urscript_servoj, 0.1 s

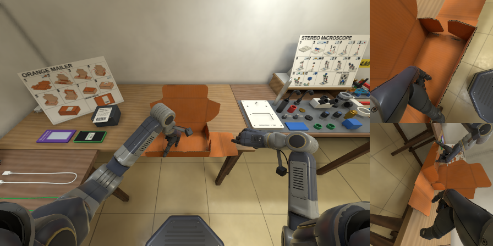R joints 77 25 -56 106 61 -85 -90, 465 -279 825, 52 -10 -85, 23 97 3, 52, tips 15 1 124, 15 92 125, 6 44 75, -10 41 66, -21 39 60. L joints 14 42 -51 90 31 -105 16, 447 61 797, -38 22 -90, -80 42 44, 68, tips 13 15 122, 15 -92 127, 6 -44 68, -10 -42 61, -22 -40 55. Torso joints 501. Base. Head 0 48. Camera 109 -1 1361, 67 0 -74, 0 -100 0
servoj([1.3416, 0.4420, -0.9835, 1.8514, 1.0674, -1.4915, -1.5744]) # right
rq_move(117) # right
set_thumb([0.015, 0.001, 0.124]) # right
set_index([0.015, 0.092, 0.125]) # right
set_middle([0.006, 0.044, 0.075]) # right
set_ring([-0.010, 0.041, 0.066]) # right
set_little([-0.021, 0.039, 0.060]) # right
servoj([0.2514, 0.7408, -0.8971, 1.5724, 0.5457, -1.8256, 0.2712]) # left
rq_move(76) # left
set_thumb([0.013, 0.015, 0.122]) # left
set_index([0.015, -0.092, 0.127]) # left
set_middle([0.006, -0.044, 0.068]) # left
set_ring([-0.010, -0.042, 0.061]) # left
set_little([-0.022, -0.040, 0.055]) # left
set_torso([0.501])
set_base([0.000, 0.000, 0.0000])
set_head([-0.0013, 0.8382])

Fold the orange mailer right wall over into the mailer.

servoj([1.3367, 0.4467, -0.9822, 1.8498, 1.0685, -1.4905, -1.5696]) # right
set_middle([0.006, 0.044, 0.074]) # right
set_ring([-0.010, 0.040, 0.066]) # right
servoj([0.2502, 0.7318, -0.9065, 1.5529, 0.5395, -1.8236, 0.2713]) # left
rq_move(115) # left
set_thumb([0.015, 0.005, 0.125]) # left
set_index([0.015, -0.094, 0.127]) # left
set_middle([0.006, -0.044, 0.069]) # left
set_ring([-0.010, -0.041, 0.061]) # left
set_little([-0.021, -0.040, 0.055]) # left
set_base([0.000, 0.000, 0.0002])
set_head([0.0009, 0.8390])
